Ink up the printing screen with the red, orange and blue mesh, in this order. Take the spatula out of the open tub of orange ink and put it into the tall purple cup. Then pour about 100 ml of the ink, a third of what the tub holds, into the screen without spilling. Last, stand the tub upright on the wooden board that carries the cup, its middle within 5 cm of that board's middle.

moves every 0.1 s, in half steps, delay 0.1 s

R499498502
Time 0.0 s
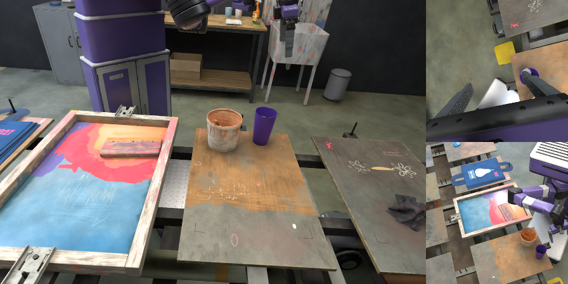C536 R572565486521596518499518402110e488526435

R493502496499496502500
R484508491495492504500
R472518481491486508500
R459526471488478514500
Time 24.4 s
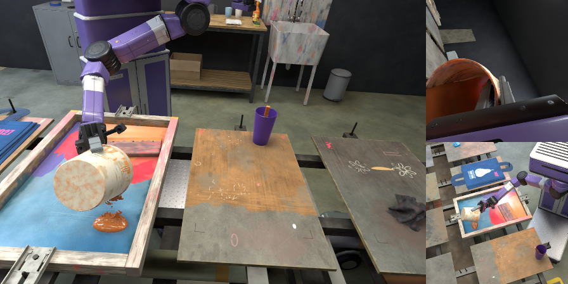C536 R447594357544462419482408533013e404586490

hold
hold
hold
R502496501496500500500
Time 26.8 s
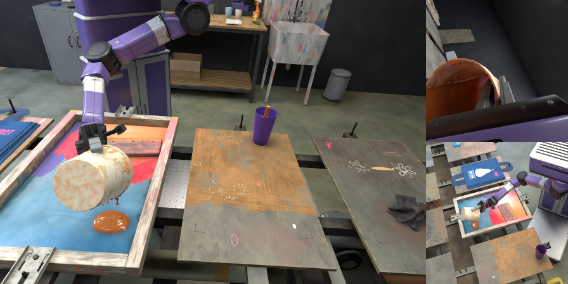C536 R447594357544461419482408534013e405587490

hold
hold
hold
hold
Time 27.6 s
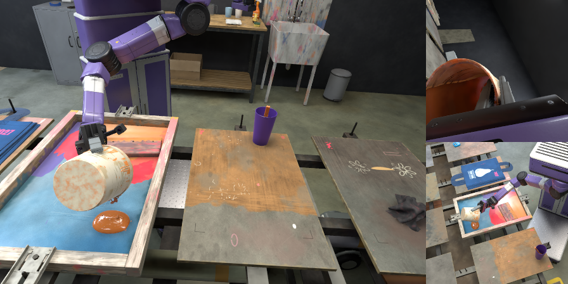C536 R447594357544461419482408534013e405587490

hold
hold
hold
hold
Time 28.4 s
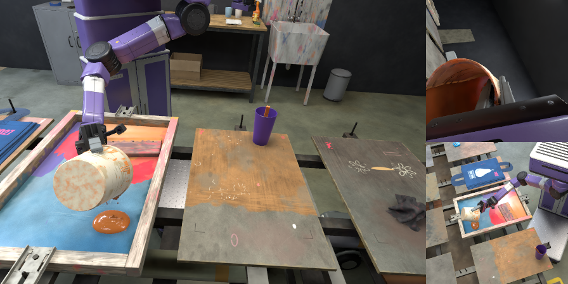C536 R447594357544461419482408534013e405587490

hold
hold
hold
hold
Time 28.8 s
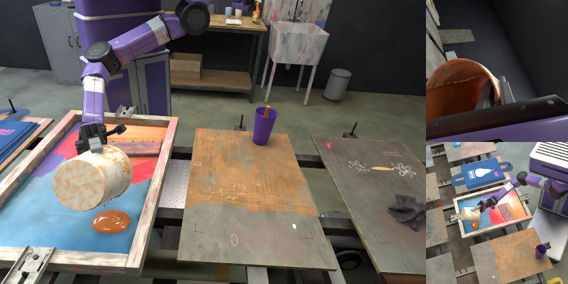C536 R447594357544461419482408534013e405587490

hold
hold
hold
hold
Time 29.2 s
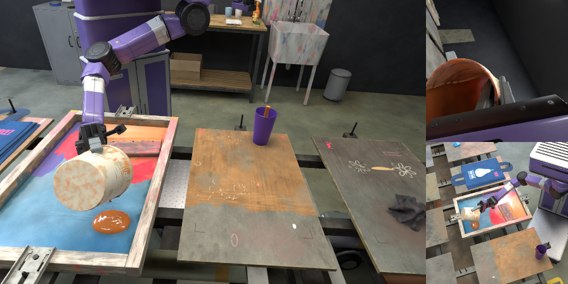C536 R447594357544461419482408534013e405587490

hold
hold
hold
hold
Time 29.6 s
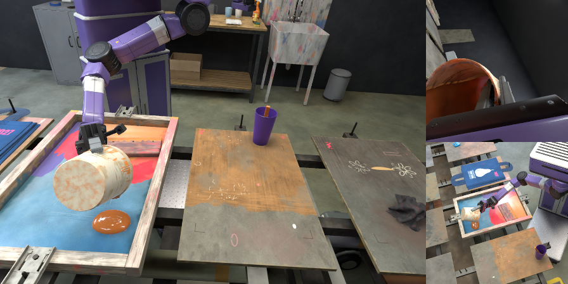C536 R447594357544461419482408534013e405587490

hold
hold
R501494503
hold
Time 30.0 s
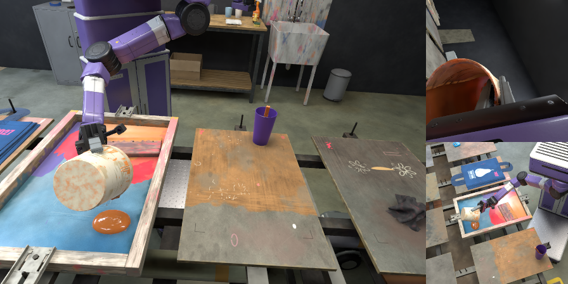C536 R447594357544461419482408534013e405587490

hold
hold
hold
hold
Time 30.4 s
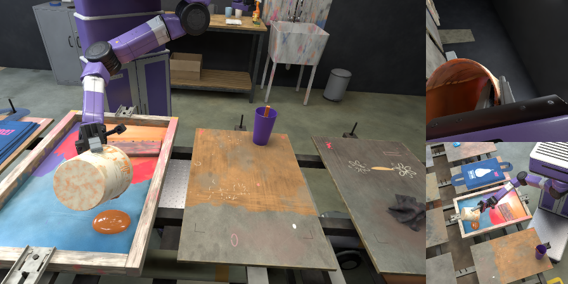C536 R447594357544461419482408534013e404587490

hold
hold
hold
R503498499502500501500
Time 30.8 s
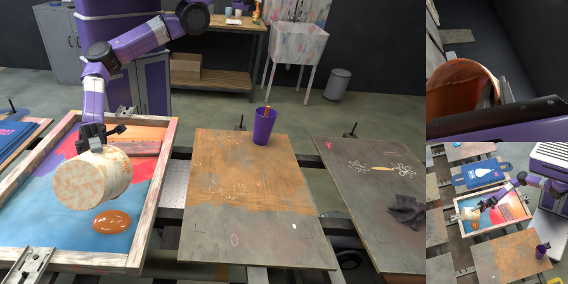C536 R447594357544461419482408534013e404587490

R502502492507500500500
R500508484514500499500
R499516474522498499500
R497522466527500497500
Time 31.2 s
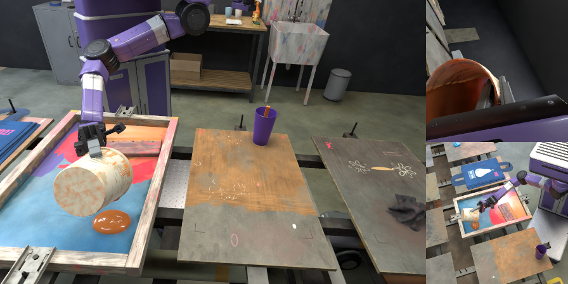C536 R447596354544469416481405526013e404585489

R496524463532502497500
R498524464533504498500
R493522464532508497500
R491520464530510496500
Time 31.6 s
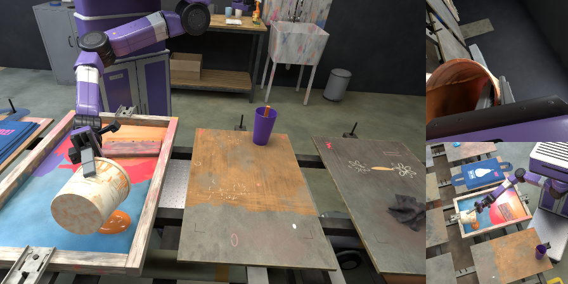C536 R446602346543487411479402504013e403577485

R486516469531512495500
R485512470531516495500
R487510471528516495500
R490508473528514495500
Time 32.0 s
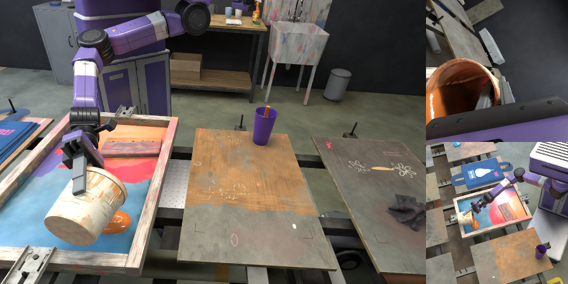C536 R443607338533511406475405480013e404574482

R487502479527514493500
R483498486523514492500
R484496488516510496500
R491494492509506496500
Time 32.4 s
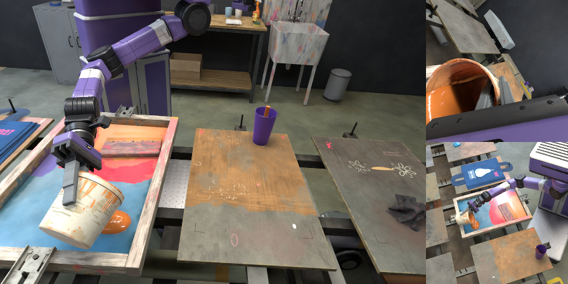C536 R439608333524529407468412464013e409587481

R497492498504504498500
hold
hold
hold
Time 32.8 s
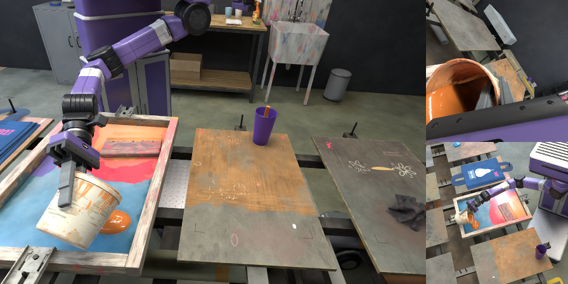C536 R439608332523531408466414462013e410586479

hold
hold
hold
hold
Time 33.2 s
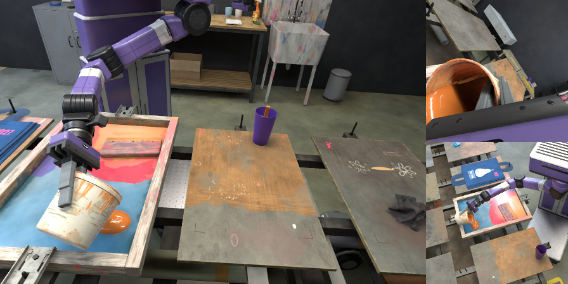C536 R439608332523531408466414462013e410587479

R501494503
hold
hold
hold
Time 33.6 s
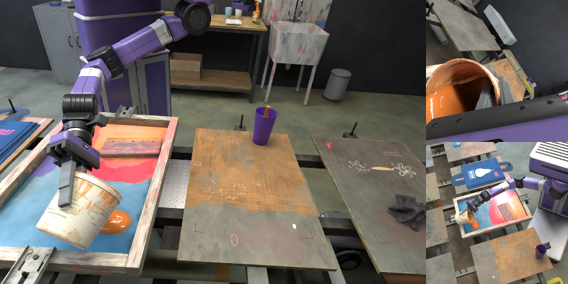C536 R439608332523531408466414462013e410587479

hold
hold
hold
hold
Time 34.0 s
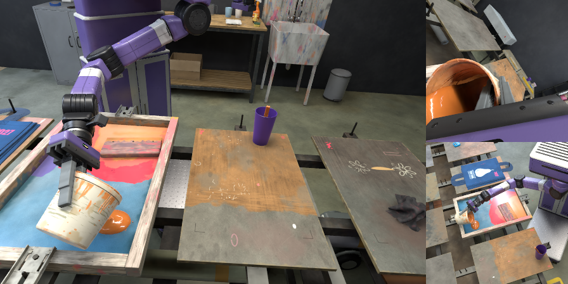C536 R439608332523531408466414462013e410586479

hold
hold
hold
hold
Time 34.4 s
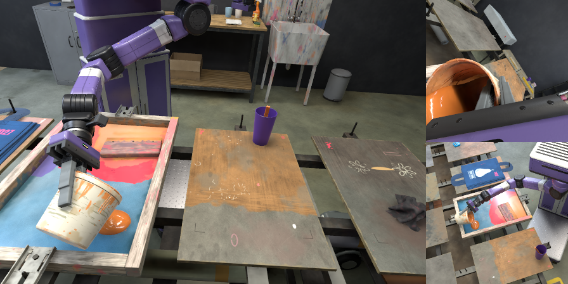C536 R439608332523531408466414462013e410586479

hold
hold
hold
hold
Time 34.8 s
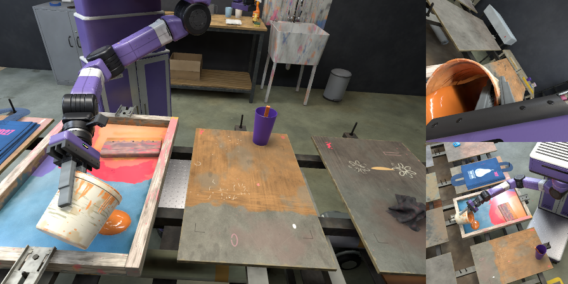C536 R439608332523531408466414462013e410586479

R517494510505500499500
R535494523512500495500
R556494535517502491500
R571496546522504490500
